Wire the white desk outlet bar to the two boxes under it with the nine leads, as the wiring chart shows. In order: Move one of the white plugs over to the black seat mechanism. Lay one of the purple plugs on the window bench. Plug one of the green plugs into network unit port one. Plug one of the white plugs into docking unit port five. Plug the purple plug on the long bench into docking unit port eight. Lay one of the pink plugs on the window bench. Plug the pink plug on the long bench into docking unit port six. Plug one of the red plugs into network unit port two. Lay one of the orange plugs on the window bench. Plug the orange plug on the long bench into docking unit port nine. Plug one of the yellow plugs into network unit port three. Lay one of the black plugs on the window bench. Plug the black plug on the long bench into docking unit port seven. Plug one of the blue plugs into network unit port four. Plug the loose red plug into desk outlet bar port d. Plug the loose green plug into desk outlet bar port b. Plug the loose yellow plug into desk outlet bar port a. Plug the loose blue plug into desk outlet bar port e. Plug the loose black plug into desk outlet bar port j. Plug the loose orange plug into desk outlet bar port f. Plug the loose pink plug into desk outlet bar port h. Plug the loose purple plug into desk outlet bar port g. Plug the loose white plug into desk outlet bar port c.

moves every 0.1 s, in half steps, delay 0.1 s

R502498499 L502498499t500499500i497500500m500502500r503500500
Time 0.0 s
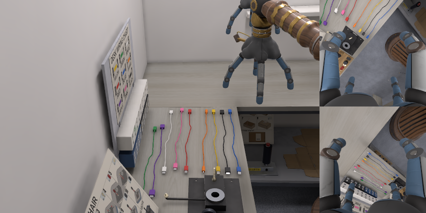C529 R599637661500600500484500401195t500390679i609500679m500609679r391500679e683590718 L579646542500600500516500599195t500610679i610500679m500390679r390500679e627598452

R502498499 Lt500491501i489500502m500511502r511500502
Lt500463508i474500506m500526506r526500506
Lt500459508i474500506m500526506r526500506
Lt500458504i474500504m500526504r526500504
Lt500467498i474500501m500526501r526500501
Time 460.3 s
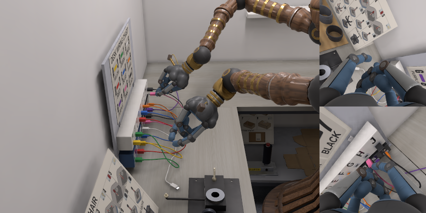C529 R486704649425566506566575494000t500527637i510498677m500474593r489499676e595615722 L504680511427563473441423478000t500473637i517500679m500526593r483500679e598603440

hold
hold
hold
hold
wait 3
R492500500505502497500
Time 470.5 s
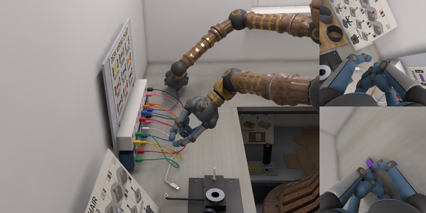C529 R509737736494567574505574433000t500527637i515499679m500474593r485500678e596643727 L504680511427563473441422478000t500473636i517500679m500526594r483500679e597603440

hold
hold
hold
hold
hold
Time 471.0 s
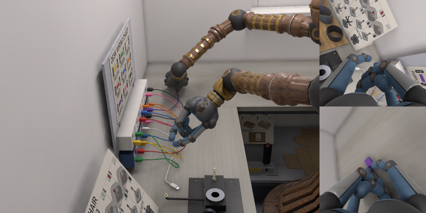C529 R509738735494568573505574433000t500527637i513494677m500474594r487495677e596643726 L504680511427563473441422478000t500473637i517500679m500526593r483500679e598603440

hold
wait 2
R504510507
R504506509
R503500513
R503494515i481504487e498492500
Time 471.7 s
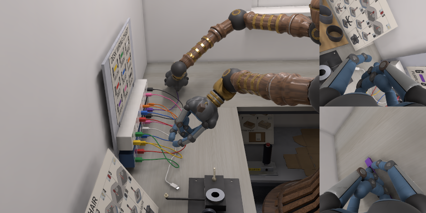C529 R509737736494568573505573432000t500527636i512497677m500474594r487497677e597642727 L504680511427563473441423478000t500473637i517500679m500526593r483500679e598603440

R503490513r520502486
R504486507i481500487
R514472491
R527460476502500500500r519499487
R543454459504500501500
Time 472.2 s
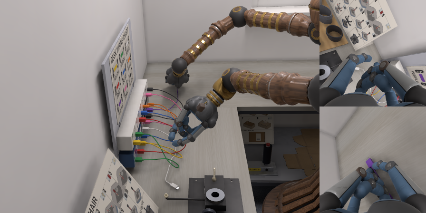C529 R513731734493568573505574433000t500527637i513499677m500474594r488499677e599637729 L504680511427563473441422478000t500473636i517500679m500526594r483500679e598603440

R556458448504502499500
R565466446504502499500e503478503
R569476445504500499500e503484503
R573478437504498499500e499488498
R571476427504496499500e487468485
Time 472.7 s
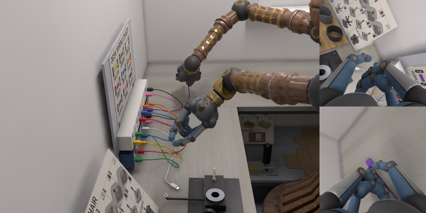C529 R529723720492565576506576435000t500527637i513498677m500474593r488498677e602631732 L504680511427563473441423478000t500473637i517500679m500526593r483500679e598603440

R562472414504494499500e471448466
R549468407504490499500e457432446
R537472408502488499500e457452446
R526474412500488498500e464472454
R521476414499486498500e462460443
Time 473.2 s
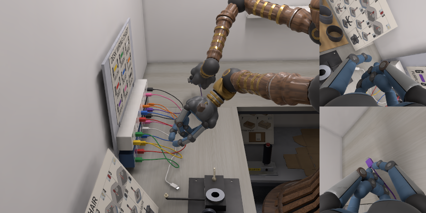C529 R541716696484563576512578439000t500527637i513498677m500474594r488498677e593617721 L504680511427563473441422478000t500473637i517500679m500526594r483500679e598603440

R518476416498486500500e463458440
R518474416500486500500e466476444
R521474414500486498500
R518474416499484498500
R512474416498482500500
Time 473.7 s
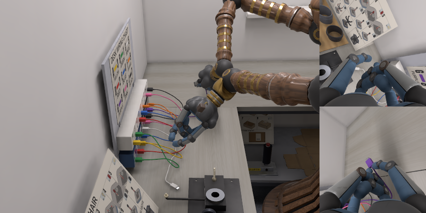C529 R545709672473563573522578441000t500527636i513498677m500474594r488498677e585610707 L504680511427563473441423478000t500473637i517500679m500526593r483500679e598603440

R500474422500476500500e475488451
R487474427500472500500e481480458
R471478441498468500500e492478473
R461482458498468500500
R454484470498468500500e507490506
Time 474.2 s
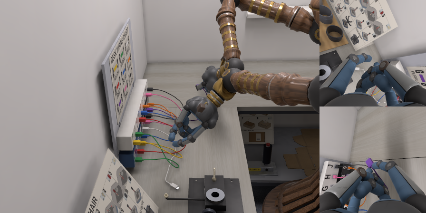C529 R539703653455563563537577448000t500527637i513498677m500474593r488498677e581605698 L504680511427563473441423478000t500473637i517500679m500526593r483500679e598603440

R450484476498466500500e512496519
R449484479498466500500
R449484479498468501500
R449486479498468501500e516496527
R449486479498466500500e517520539
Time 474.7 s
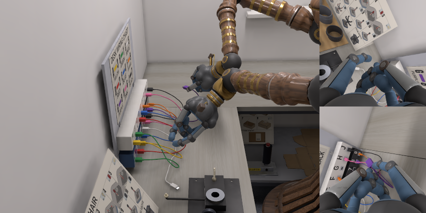C529 R524699646439564546551577461000t500527637i513498677m500474594r488498677e585602703 L504680511427563473441423478000t500473637i517500679m500526593r483500679e598603440

R449486481498468500500e517518539
R451486482498468500500
R449484479498466501500
R447484479498466501500
R449484481498468500500e517508531
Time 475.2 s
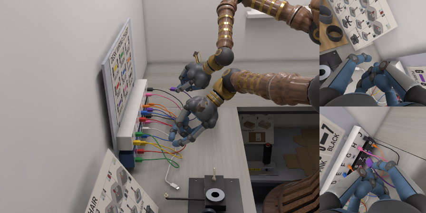C529 R509695639429565525562576478000t500527636i513498677m500474594r488498677e589603710 L504680511427563473441423478000t500473637i517500679m500526593r483500679e598603440

R448486483498468500500e515532539
R448494485498470500500e511534531
R449502490498474500500
R454512493498482501500
R461522499498490501500
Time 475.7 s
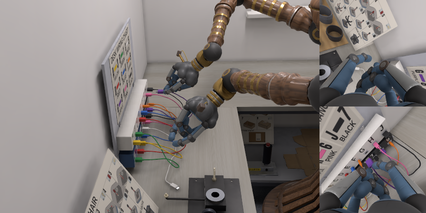C529 R495695634426566508566575493000t500527637i513498677m500474593r488498677e591608715 L504680511427563473441423478000t500473636i517500679m500526593r483500679e598603440

R468530503
R472532506
R476528505
R481526504
R485518504
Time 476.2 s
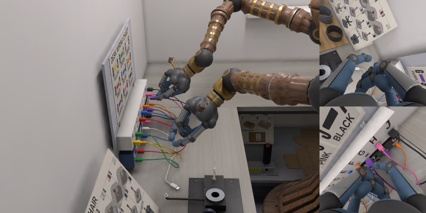C529 R487703634425566506566575494000t500527637i513498677m500474593r488498677e587616713 L504680511427563473441423478000t500473637i517500679m500526593r483500679e598603440

R491510504
hold
hold
hold
hold
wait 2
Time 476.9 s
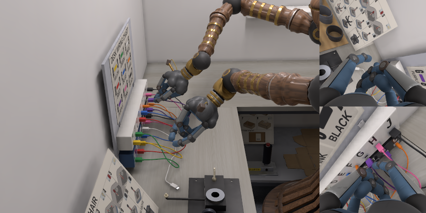C529 R485705634425566506566575494000t500527637i513498677m500474593r488498677e587617713 L504680511427563473441423478000t500473637i517500679m500526593r483500679e598603440

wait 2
R490500500501502494500
R480498499503502488500
R480496497
R487494501
R493496502500500500500
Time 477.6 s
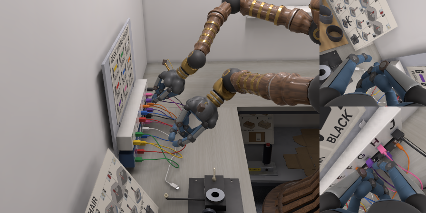C529 R482705634429570508570571494000t500527637i513500677m500474594r488500677e585615710 L504680511427563473441423478000t500473636i517500679m500526594r483500679e598603440

hold
hold
R498498501
hold
hold
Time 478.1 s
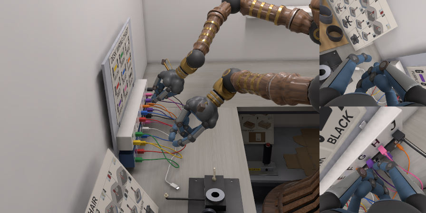C529 R482704634429570508570571494000t500527637i513501677m500474594r488501677e585615709 L504680511427563473441423478000t500473637i517500679m500526593r483500679e598603440

hold
R494498501
R491496502
R485494503
R477494503
R474494504
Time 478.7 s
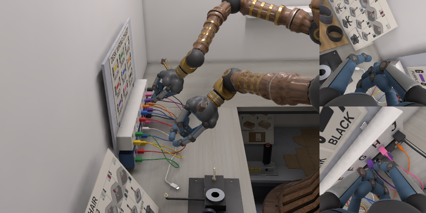C529 R480704634430571508570571494000t500527636i513504677m500474594r488503676e584615708 L504680511427563473441422478000t500473637i517500679m500526594r483500679e598603440

R474494504i480494487e491498486
R476494505i479493487e491498486
R476494505e492506490
hold
hold
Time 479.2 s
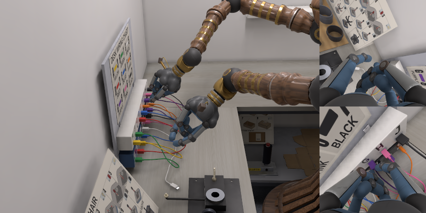C529 R478702634430571508571570495000t500527637i514510677m500474593r488509676e584614707 L504680511427563473441422478000t500473637i517500679m500526593r483500679e598603440

R489502503
R499506504
R505508503
R510508502
R506506501
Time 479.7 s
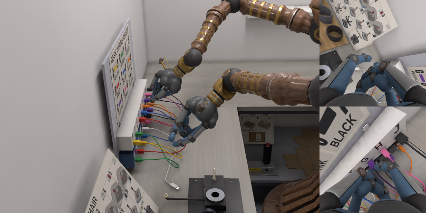C529 R479704634430571508571571495000t500527637i514504678m500474594r488502676e584614708 L504680511427563473441423478000t500473637i517500679m500526593r483500679e598603440

hold
hold
R500498502
hold
Ri503500500r496500498
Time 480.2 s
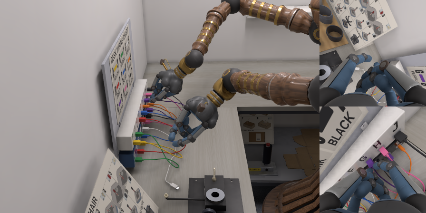C529 R480704634429570508570571494000t500527637i514501678m500474594r488500676e584615708 L504680511427563473441423478000t500473636i517500679m500526594r483500679e598603440

Ri506500499r489500500
Ri508500500
Ri509499501r489500501
Ri502499502r498500501
Ri497499501r503500502
